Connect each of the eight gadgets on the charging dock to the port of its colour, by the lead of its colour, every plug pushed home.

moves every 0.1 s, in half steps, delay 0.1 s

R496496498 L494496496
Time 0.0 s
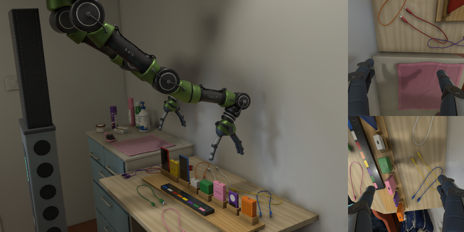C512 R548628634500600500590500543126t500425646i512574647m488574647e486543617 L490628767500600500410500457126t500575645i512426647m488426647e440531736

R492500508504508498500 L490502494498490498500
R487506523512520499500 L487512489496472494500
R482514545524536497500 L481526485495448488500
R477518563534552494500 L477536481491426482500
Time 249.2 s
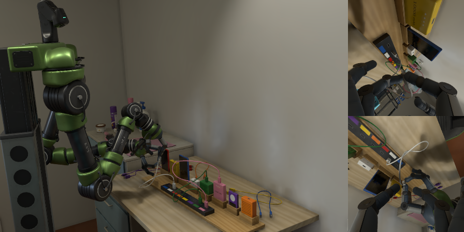C512 R471630653507595531401504510066t500479645i512604628m488521647e415638587 L476645664576553462564428526028t500506627i512434640m488487633e336631674

R505512505507496507500 L498498498
R510524510515490514500
R515534514519488517500
R515532514519488517500
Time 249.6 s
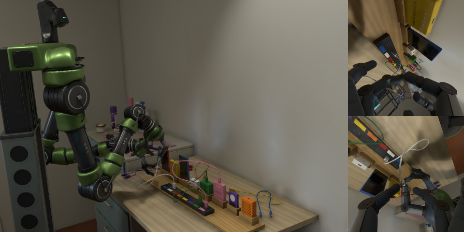C512 R473633655499593536400497506066t500479645i512604628m488521647e416638585 L476645664576553462564428526028t500506627i512434640m488487633e336630674

R509530515
R503524516507496505500
R498516511
hold
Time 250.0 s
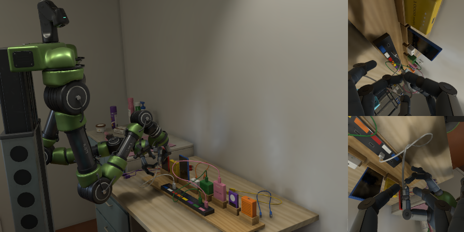C512 R474638657494591541400492502066t500479645i512604628m488521647e415639583 L476645664576553462564428526028t500506627i512434640m488487633e336630674

R498502500
hold
hold
R499500496
R501502494
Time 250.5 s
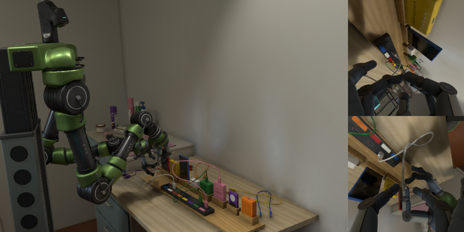C512 R474638657494591542400492502066t500479645i512604628m488521647e415639583 L476645664576553462564428526028t500506627i512434640m488487633e336630674

R503502491
R503502491
hold
R499500496
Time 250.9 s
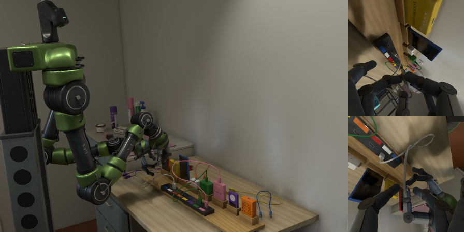C512 R474639656494591542400492502066t500479645i512604628m488521647e415639582 L476645664576553462564428526028t500506627i512434640m488487633e336630674

hold
hold
Rt500515498m500481495
hold
Rt500512499m500483495
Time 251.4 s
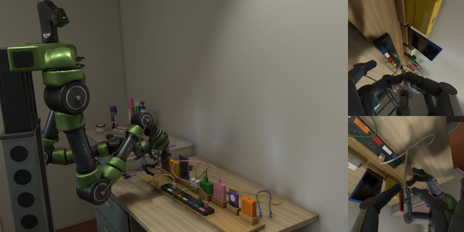C512 R474639656494591542400492502050t500489644i512604628m488509644e415639582 L476645664576553462564428526028t500506627i512434640m488487633e336630674

hold
Rt500504500m500488496
Rt500506499m500484493
Rt500507498m500482491
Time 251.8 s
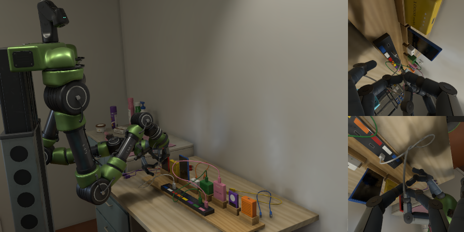C512 R474639656494591542400492502045t500492645i512604628m488505644e415639582 L476645664576553462564428526028t500506627i512434640m488487633e336630674

Rt500509497m500480489
Rt500511495m500479487
Rt500512493
hold
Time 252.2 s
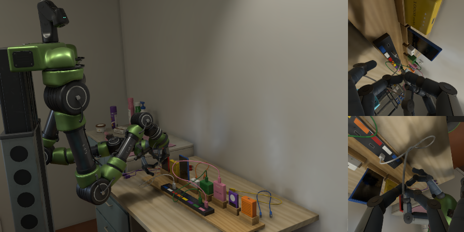C512 R474639656494591542400492502044t500492646i512604628m488503643e415639582 L476645664576553462564428526028t500506628i512434640m488488633e336631674

hold
hold
hold
hold
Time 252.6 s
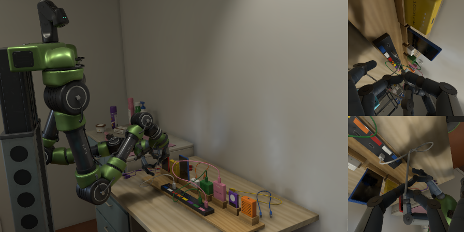C512 R474639656493591541400492502041t500495643i512604628m488502642e415639582 L476645664576553462564428526028t500506628i512434640m488488633e336631674

hold
Rt500482502m500517504
Rt500481501
Rt500481500m500518504
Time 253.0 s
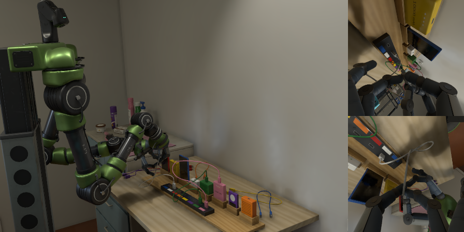C512 R474639656494591542400492502056t500484645i512604628m488510645e415639582 L476645664575553462564428526028t500506628i512434640m488488633e336630674

Rt500486500m500516502
Rt500498501m500506501
Rt500503501m500501500
Rt500506501m500497500
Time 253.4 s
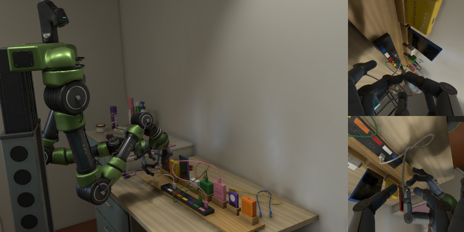C512 R474639656494591542400492502071t500475645i512604628m488522647e415639582 L476645664576553462564428526028t500506628i512434640m488488633e336630674

hold
hold
Rt500501500
Rt500501500
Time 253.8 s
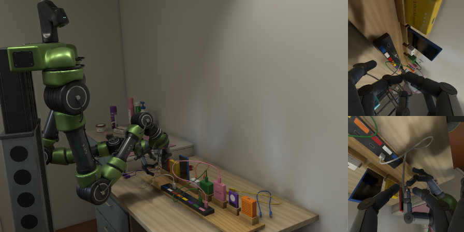C512 R474639656494591542400492502066t500479645i512604628m488520646e415639582 L476645664576553462564428526028t500506628i512434640m488487633e336630674

hold
hold
R498498498501492494500
R498498498502484486500
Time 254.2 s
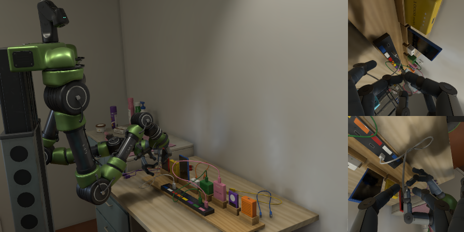C512 R474639656494591542400493501065t500479645i512604628m488520646e415639582 L476645664576553462564428526028t500506628i512434640m488487633e336630674

R498498498501478482500
R500498498502478479500
R499498496502476479500
R499498496502476479500
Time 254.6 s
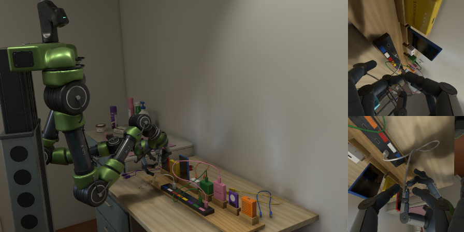C512 R475639656499591542401504488065t500479645i512604628m488520646e412640579 L476645664576553462564428526028t500506628i512434640m488487633e336630674

R499498496502476479500
R500498498502478479500
R500498498502478479500
R497498496502476479500
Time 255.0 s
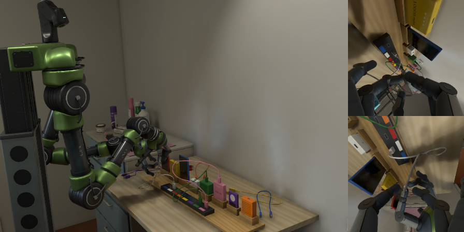C512 R475639656504590543405516474065t500479645i512604628m488520646e408640575 L476645664576553462564428526028t500506628i512434640m488487633e336630674

R499498496502476479500
R499498496503478481500
R500498498502484487500
R498498498501492494500
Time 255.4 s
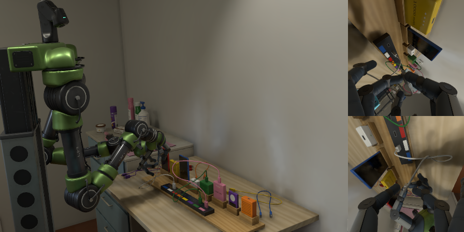C512 R475638655508589545411527463065t500479645i512604628m488520646e405641572 L476645664576553462564428526028t500506628i512434640m488487633e336630674

hold
hold
hold
R498486490500498502500 L496500499496502501500
R495470481503496506500 L494500499489504504500
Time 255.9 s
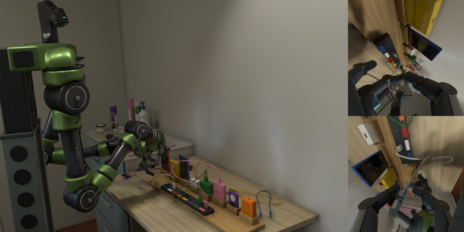C512 R475638655508589545412527461065t500479645i512604628m488520646e405641571 L476645664575553461564428526028t500506628i512434640m488487633e336630674

R490450479509488517500 L493500497472514513500
R485434482515480528500 L494498491453526522500
R488422490518472531500 L501490482442542526500
R493414495519470529500 L505478473440554529500
